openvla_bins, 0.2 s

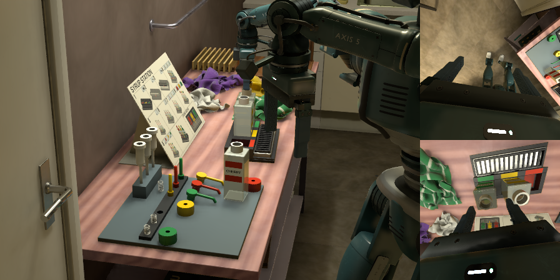R 120 -189 2236, 0 92 38, -6 38 -92, 68. L 128 -6 1166, 0 92 39, -33 -37 87, 110. Base. Camera 884, 0 -92 -39

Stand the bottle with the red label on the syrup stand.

126 130 110 128 102 117 161 128 128 128 128 128 128 255 128 128 128
